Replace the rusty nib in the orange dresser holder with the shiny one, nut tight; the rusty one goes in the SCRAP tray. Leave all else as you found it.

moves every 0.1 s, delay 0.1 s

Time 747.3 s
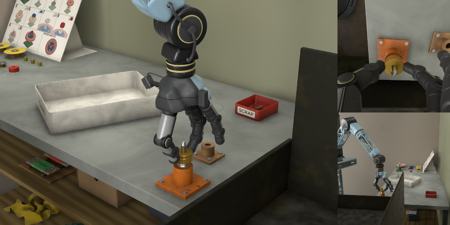C525 R508633490503600503578496562034t500471675i530594677m500528678r470595676e431484453

R501501500500552500500
R501501500500553500500
R501501499499554500500
R501502499499553500500
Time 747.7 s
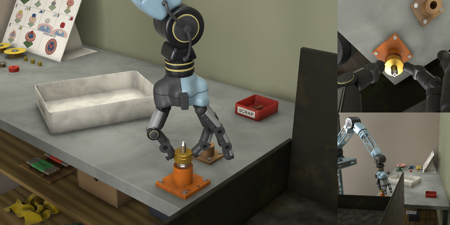C525 R509633490504600500600496493034t500471675i530594677m500528677r470595676e427483465

R501502499499553500500
R501501499499554500500
R501502499499554500500
R500502499499554500500
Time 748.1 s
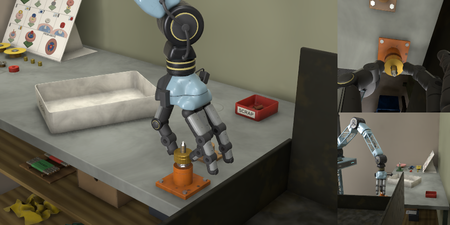C525 R509633491503600498567497426034t500471676i530594677m500528677r470595676e424485478

R500501499499553500500
R500502499499553500500
R500502499499554500500
R500501499499554500500
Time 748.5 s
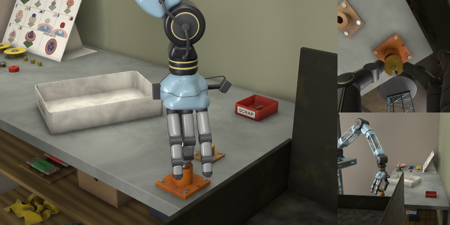C525 R509633491500600497498497400034t500471676i530594677m500528677r470595676e421489489

R500501499499554500500
R500501499499553500500
R500501499499552500500e497511517
R500501499500549500500
